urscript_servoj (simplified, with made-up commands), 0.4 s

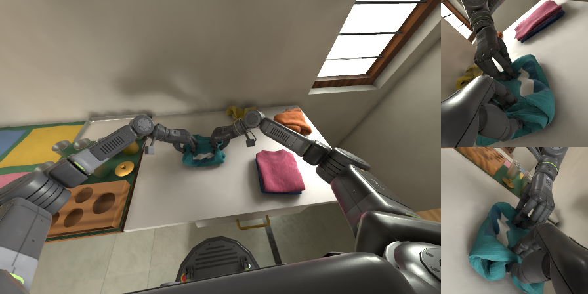R joints 57 33 -62 81 97 -56 -52, 512 -57 852, 4 22 -97, 15 96 23, 2, tips 15 37 125, 22 55 127, 1 54 126, -13 45 121, -28 49 109. L joints 64 35 -70 80 103 -55 -54, 511 69 855, 2 -18 -98, -12 98 -18, 9, tips 15 -38 123, 21 -61 125, 3 -63 125, -13 -62 123, -30 -66 111. Torso joints 294. Base. Head -8 48. Camera 90 -11 1380, 63 -9 -77, -14 -99 1
right: servoj([0.9998, 0.5757, -1.0798, 1.4196, 1.6969, -0.9737, -0.8994])
right: rq_move(249)
right: set_thumb([0.015, 0.037, 0.125])
right: set_index([0.022, 0.055, 0.127])
right: set_middle([0.001, 0.054, 0.126])
right: set_ring([-0.013, 0.045, 0.121])
right: set_little([-0.028, 0.049, 0.109])
left: servoj([1.1117, 0.6081, -1.2251, 1.3993, 1.8024, -0.9638, -0.9341])
left: rq_move(231)
left: set_thumb([0.015, -0.038, 0.123])
left: set_index([0.021, -0.061, 0.125])
left: set_middle([0.003, -0.063, 0.125])
left: set_ring([-0.013, -0.062, 0.123])
left: set_little([-0.030, -0.066, 0.111])
set_torso([0.294])
set_base([0.000, 0.000, 0.0000])
set_head([-0.1405, 0.8375])

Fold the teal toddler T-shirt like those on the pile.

right: servoj([0.9981, 0.5762, -1.0815, 1.4198, 1.6945, -0.9731, -0.8983])
right: rq_move(255)
right: set_thumb([0.022, 0.085, 0.097])
right: set_index([0.018, 0.025, 0.112])
right: set_middle([0.005, 0.039, 0.119])
right: set_ring([-0.012, 0.042, 0.119])
left: servoj([1.1492, 0.6302, -1.2640, 1.4200, 1.7933, -0.9761, -0.9039])
left: rq_move(122)
left: set_thumb([0.015, -0.014, 0.124])
left: set_index([0.021, -0.078, 0.125])
left: set_middle([0.004, -0.078, 0.125])
left: set_ring([-0.012, -0.078, 0.122])
left: set_little([-0.028, -0.079, 0.110])
set_base([0.000, 0.000, 0.0001])
